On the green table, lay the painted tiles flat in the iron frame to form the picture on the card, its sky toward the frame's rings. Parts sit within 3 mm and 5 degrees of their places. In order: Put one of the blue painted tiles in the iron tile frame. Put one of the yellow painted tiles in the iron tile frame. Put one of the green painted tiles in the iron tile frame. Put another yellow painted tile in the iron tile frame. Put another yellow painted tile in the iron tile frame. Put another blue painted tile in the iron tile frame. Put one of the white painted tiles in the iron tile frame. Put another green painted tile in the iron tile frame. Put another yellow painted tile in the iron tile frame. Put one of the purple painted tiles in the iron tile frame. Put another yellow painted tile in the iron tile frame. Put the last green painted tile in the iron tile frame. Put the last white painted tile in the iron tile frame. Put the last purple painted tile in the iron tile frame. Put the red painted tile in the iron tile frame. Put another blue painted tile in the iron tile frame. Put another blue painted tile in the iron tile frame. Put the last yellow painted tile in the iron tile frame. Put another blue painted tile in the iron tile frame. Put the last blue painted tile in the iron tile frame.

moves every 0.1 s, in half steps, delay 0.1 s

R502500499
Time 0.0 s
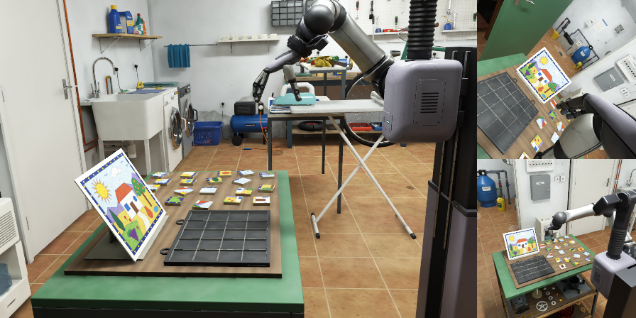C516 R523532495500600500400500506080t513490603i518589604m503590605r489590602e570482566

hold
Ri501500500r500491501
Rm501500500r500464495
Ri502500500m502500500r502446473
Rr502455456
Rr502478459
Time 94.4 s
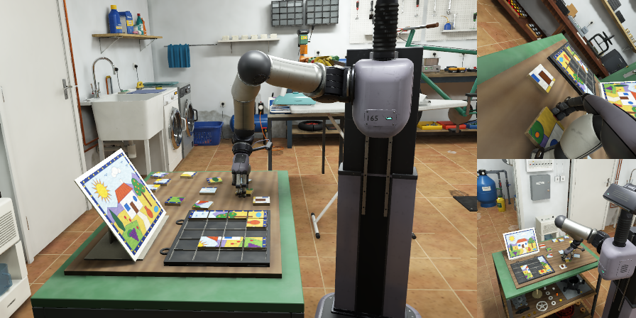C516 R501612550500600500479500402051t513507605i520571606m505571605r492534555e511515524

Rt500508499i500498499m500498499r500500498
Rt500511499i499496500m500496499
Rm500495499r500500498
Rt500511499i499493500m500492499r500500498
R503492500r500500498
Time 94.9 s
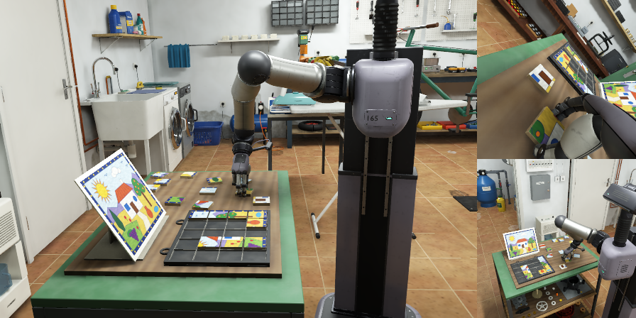C516 R501612550500600500479500402046t513511604i520569605m505569605r492534553e511515524

R503480500r500500498
R502468493500494500500r500500498
R499460480500484500500
R497458463498470501500t501512499r500500498
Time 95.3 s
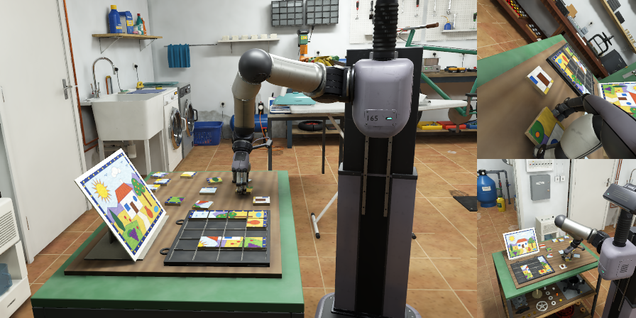C516 R501609550500600500480500402045t513510605i519568606m505568605r492534551e512514523

R496462443496456501500
R494470426494442500500r500500498
R492478414494432500500
R491486407493426498500
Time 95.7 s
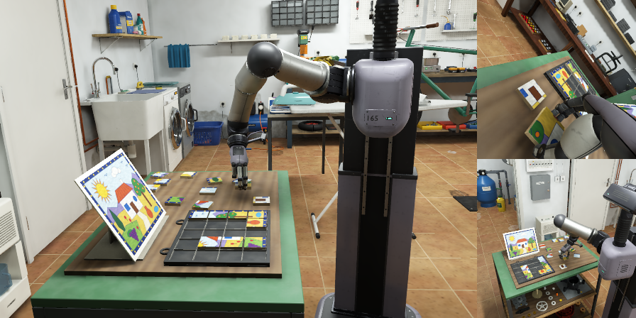C516 R500603542500600498503498400045t513510605i519568606m505568605r492534549e518510517

R490492403493422498500r499501499
R491496402492422497500
R491498402492422497500
R491498402493422495500
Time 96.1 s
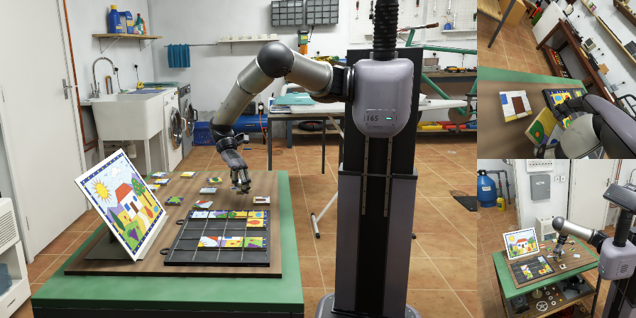C516 R498601526503600495546494411045t513510605i519568606m505568605r491535548e524511511

R490498403495424497500
R490498403496424495500
R491500402495424494500
R491502404496426495500
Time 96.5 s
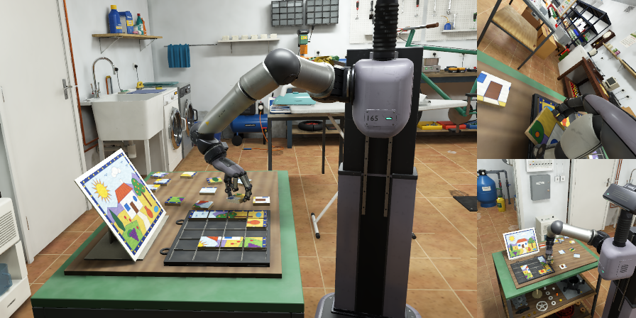C516 R496601509509599494580489441045t513510605i519568606m505568605r491535547e527515506

R491508413496432495500
R494514429497444497500
R495520446497456497500
R498518464499472498500
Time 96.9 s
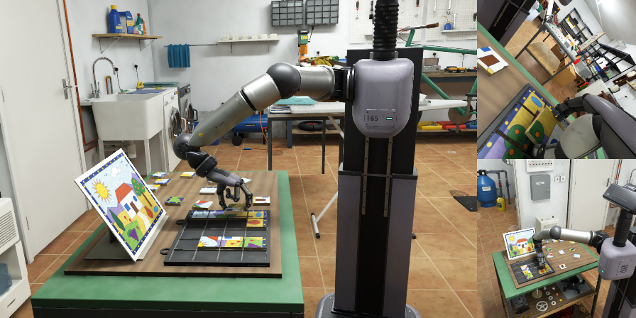C516 R494603494514599497597486479045t513510605i519568606m505568605r491535547e527524505

R500512482499486498500
R502504493
hold
hold
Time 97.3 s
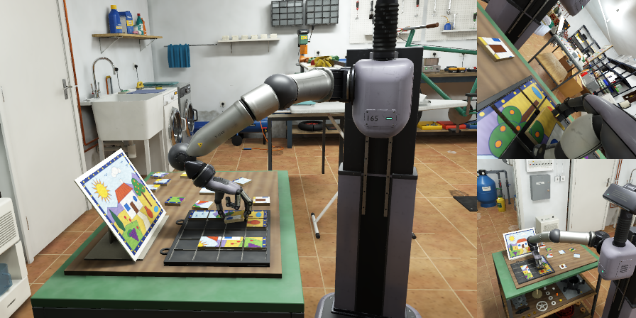C516 R494606489516599499598484491045t513510605i519568606m505568605r491535547e526530505

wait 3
R501496502500498500500
hold
Rt499512499i501494500r500501499
hold
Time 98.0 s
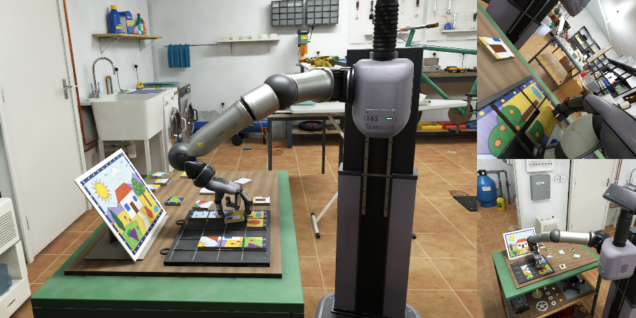C516 R494605489516599498598484492045t513510605i519568606m505568605r491535547e526530505

hold
R503508503
R504518505499500498500
R504522505t502512499i499495499m499494499
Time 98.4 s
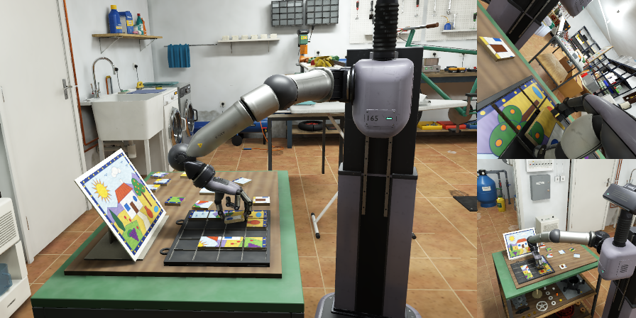C516 R494606489516599498598484492045t512510605i521568606m506568605r491536546e525530505

R503518503
R503510500
hold
hold
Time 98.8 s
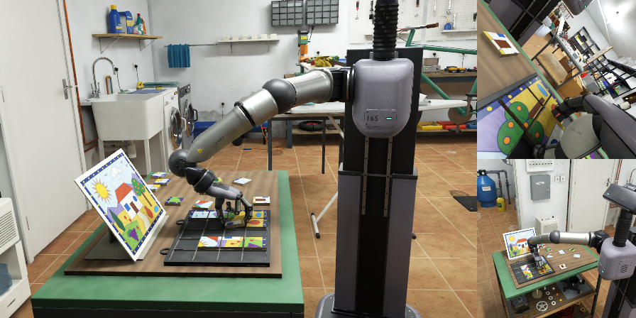C516 R494609489517599498598483492045t513510605i520568605m505568605r491536546e525533506

hold
Rt501509499i500496500m500496499
Rt500503500i500499500m500498500
Rt500499500i500501500m500501500
Rt500498500i500502500m500502500
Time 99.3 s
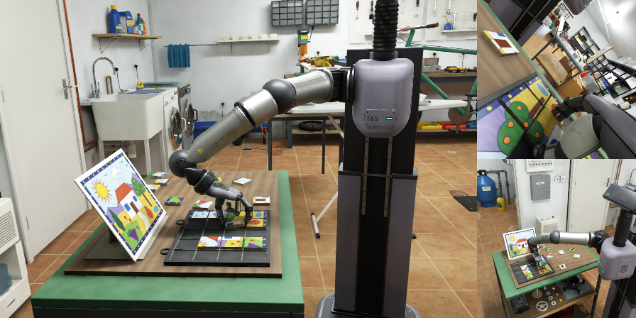C516 R494610489516599498598483492046t513509605i520568605m505568605r491536546e525533506

Rt500497500i500503500m500504500
R501498502t500496500i500504500m500504500
Rt500493500i500507500m500507500r500499504
Rt500493500r501497505
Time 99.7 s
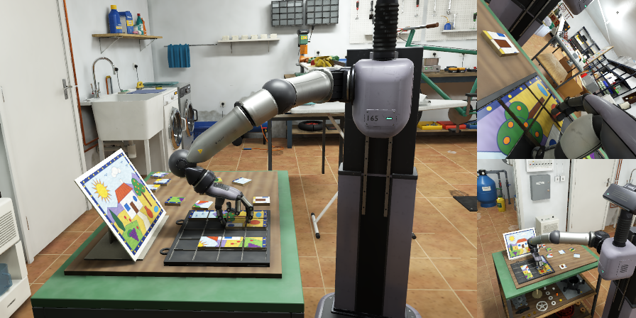C516 R494609489516599498598483492053t513506605i520572605m505572605r491536547e525533506

Rt500493500r500498506
Rt500494499r500499505
Rr500500504
hold
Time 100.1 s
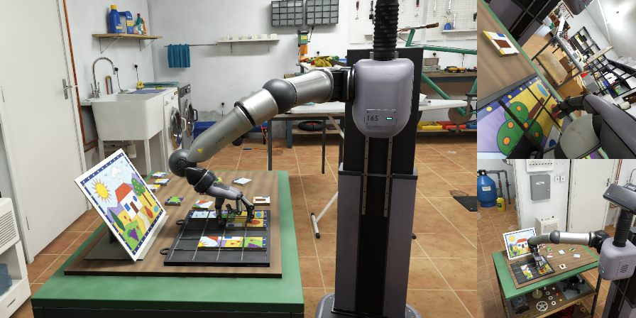C516 R494609489516599498598484492063t513501605i520577605m505577605r491534553e525533506

R503496500
R503484500
R500468503t500501500
R492456518501502502500t500503501
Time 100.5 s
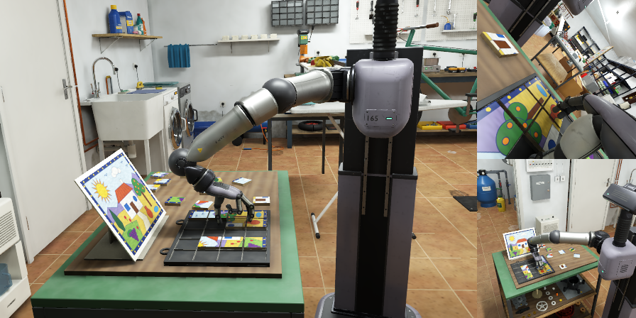C516 R494608489516599498598483492066t513498604i520577605m505577605r492534555e525532506

R479454537501504504500
R462466562502508509500
R446482587502512511500t500501500
R433494606502516514500
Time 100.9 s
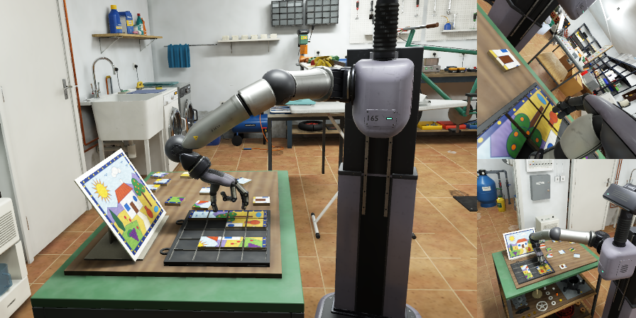C516 R490602496513599498598487489063t513501605i520577605m505577605r492534555e524527506

R426502617503518516500
R428510615503518516500
R434518604505516515500
R447524583504512510500
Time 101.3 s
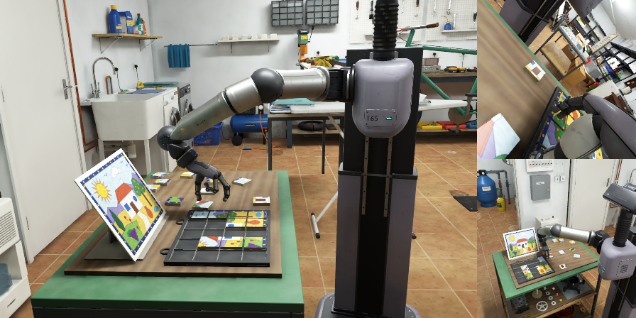C516 R477603515505600498598495479063t513501605i520577605m505577605r492534555e517526513

R462524560502510509500
R479518537
hold
hold
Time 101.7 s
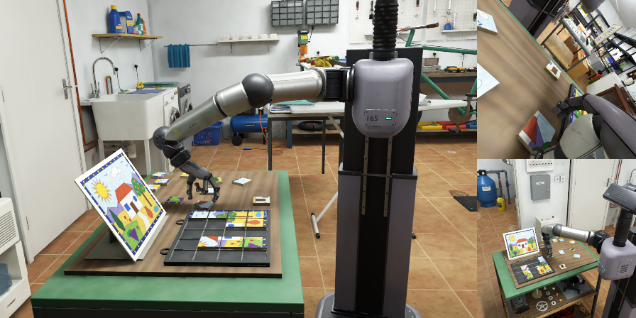C516 R470607525500600500596500473063t513501605i520577605m505577605r492534555e512530519

hold
R501512502
R501524502
R501528502
R501522502501500502500
